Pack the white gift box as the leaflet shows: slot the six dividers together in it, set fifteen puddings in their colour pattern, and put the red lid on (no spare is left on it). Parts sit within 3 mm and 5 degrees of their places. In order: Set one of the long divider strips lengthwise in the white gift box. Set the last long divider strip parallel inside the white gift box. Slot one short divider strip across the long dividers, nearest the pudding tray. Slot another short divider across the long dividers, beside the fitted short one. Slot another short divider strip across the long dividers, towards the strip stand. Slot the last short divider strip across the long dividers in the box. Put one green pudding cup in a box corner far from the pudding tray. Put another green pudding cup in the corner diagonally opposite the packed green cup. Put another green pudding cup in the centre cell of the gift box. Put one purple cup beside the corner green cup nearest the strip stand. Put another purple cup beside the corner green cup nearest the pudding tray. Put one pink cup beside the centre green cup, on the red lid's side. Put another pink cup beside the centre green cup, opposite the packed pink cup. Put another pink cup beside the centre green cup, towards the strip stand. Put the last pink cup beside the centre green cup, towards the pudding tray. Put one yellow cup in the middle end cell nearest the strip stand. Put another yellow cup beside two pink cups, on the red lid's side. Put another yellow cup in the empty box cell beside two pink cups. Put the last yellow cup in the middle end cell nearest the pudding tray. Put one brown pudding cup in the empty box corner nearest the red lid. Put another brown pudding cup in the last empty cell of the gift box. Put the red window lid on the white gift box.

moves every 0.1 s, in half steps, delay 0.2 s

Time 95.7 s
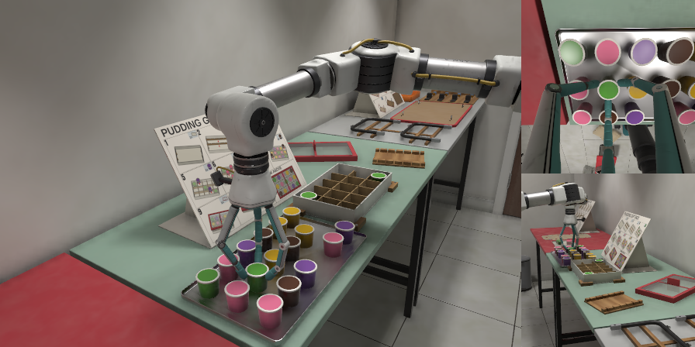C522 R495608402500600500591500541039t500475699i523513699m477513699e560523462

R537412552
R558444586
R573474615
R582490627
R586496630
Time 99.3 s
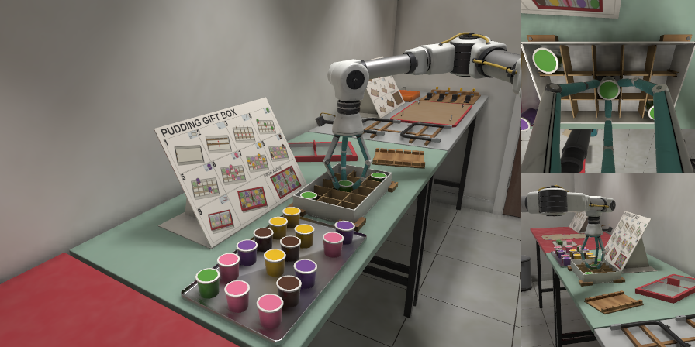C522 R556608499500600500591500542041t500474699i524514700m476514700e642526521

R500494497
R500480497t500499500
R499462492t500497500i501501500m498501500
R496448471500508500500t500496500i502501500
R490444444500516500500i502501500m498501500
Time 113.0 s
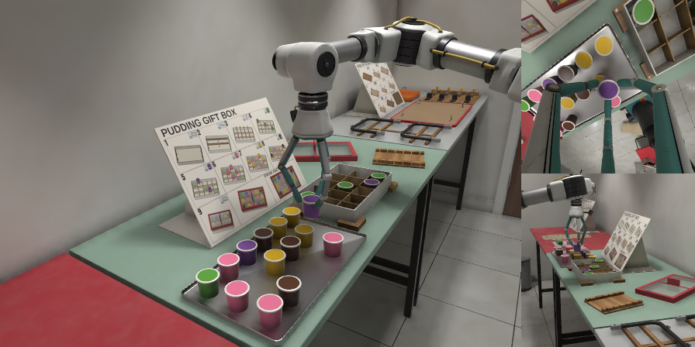C522 R527593449500600499600500491040t500474699i523513700m477513699e597516504

R530500641503454500500i489495497m511496497
R530500641501454498500
R530500641501454498500
R531500636500456500500
R529506627500458500500
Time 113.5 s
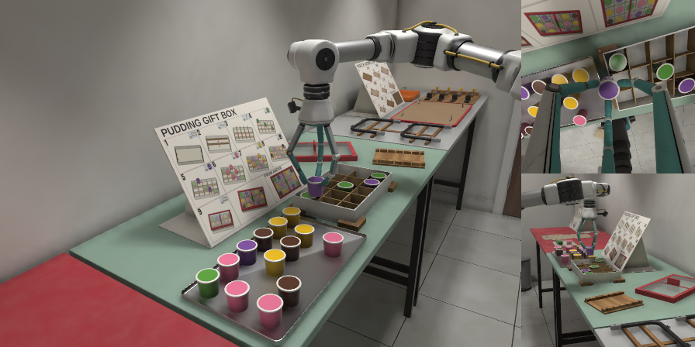C522 R532593474500600500598500519040t500475699i523514700m477514699e611518512

R522528595500468500500
R514548561503480500500
R507560529503490500500e515524507
R502558510
R502548501
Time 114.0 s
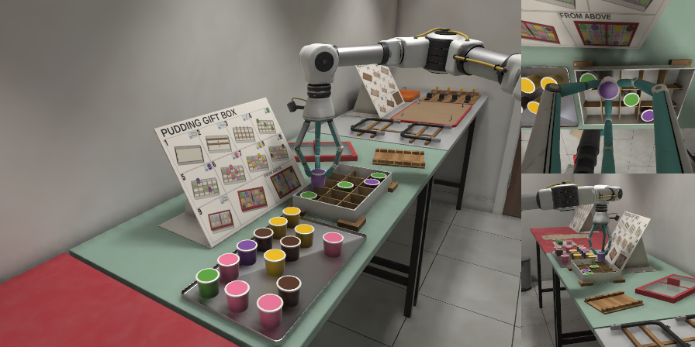C522 R536598495500600500591500541040t500475699i523514700m477514699e622523517

R501540498
R503526497
R501514496
hold
hold
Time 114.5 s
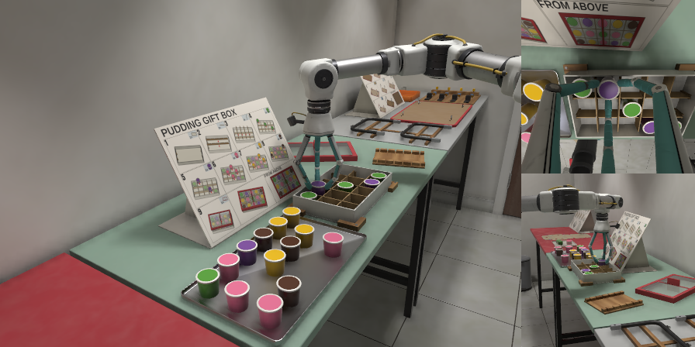C522 R537607496500600500591500542040t500475699i523514700m477514699e622527518

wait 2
R500502497499498502500
R500506497t500505499i491496498m508496498
Rt500502499i497499499m503499499
Rt500499500i501500500m499500500
Ri501500500m499501500
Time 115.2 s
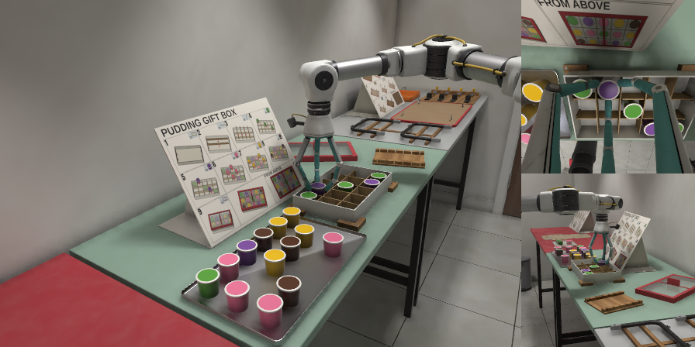C522 R536608496500600500591500542040t500474699i523514700m477514699e623527518

Rt500498500i501501500m499501500
Rt500498500i501501500m499501500
R503494497
R503478497i501500500
R502458491t500497500i503501500m497501500
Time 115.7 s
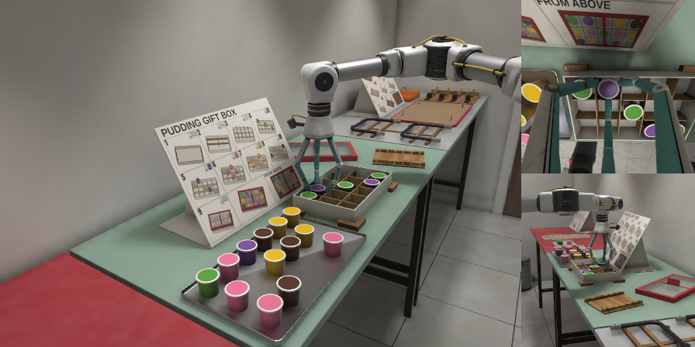C522 R536608496500600500591501543045t500472699i525515700m475515700e623527518

R500446463500498500500
R498446428500494500500t500497501
R498460391500490500500
R496478366500488500500t500499500e450482481
R498490351500488500500
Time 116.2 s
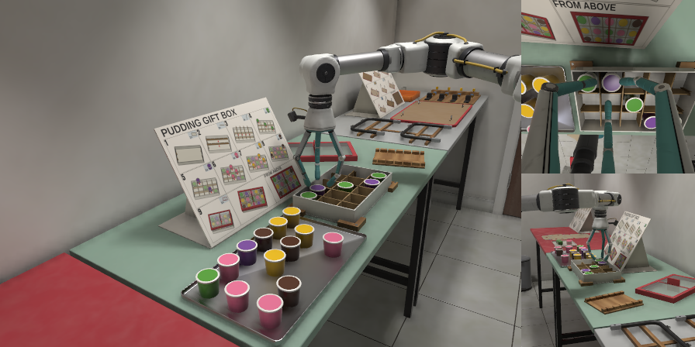C522 R536601490499600499590501544052t500468700i528516700m472516700e621524517

R497496346500488500500
R498498344500488500500
R500498345500488500500
R500500345498486499500
R500500345498486499500e412488446
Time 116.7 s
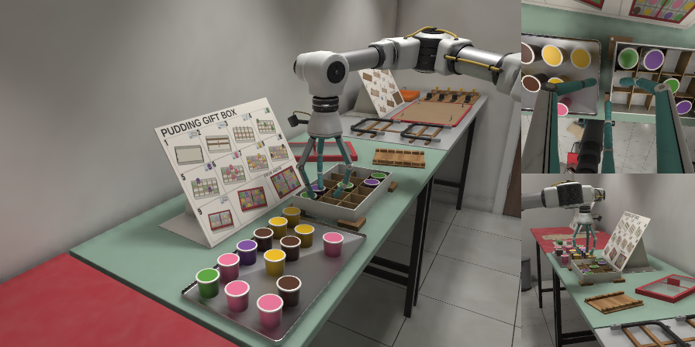C522 R536599465499600500586501550052t500468699i528516700m472516700e610522513

R500500358498488499500e417490446
R500502377500490500500
R501512409
R501522443
R502520470
